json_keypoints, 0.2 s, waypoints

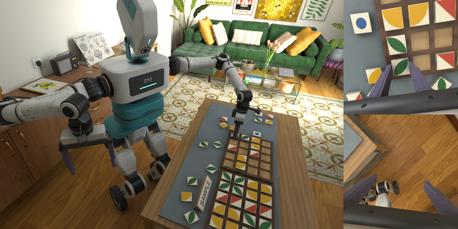R 350 -390 240, 0 0 -100, -42 -91 0, 128. L 454 403 39, 0 0 -100, 46 -89 0, 44. Base. Camera 905 -510 818, -62 55 -57, 65 76 2
{"right": {"points": [349.7, -390.7, 360.5, 381.2, -323.2, 240.8, 318.7, -457.4, 240.2]}, "left": {"points": [453.2, 403.0, 158.9, 468.3, 374.2, 39.0, 438.8, 431.4, 38.8]}, "base": [0.0, 0.0, 0.000]}

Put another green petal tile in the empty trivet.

{"right": {"points": [350.2, -389.4, 361.0, 380.9, -322.4, 240.8, 319.7, -457.2, 241.1]}, "left": {"points": [453.5, 403.0, 158.5, 468.9, 372.7, 38.6, 438.6, 432.8, 38.4]}, "base": [-0.2, -0.1, 0.000]}
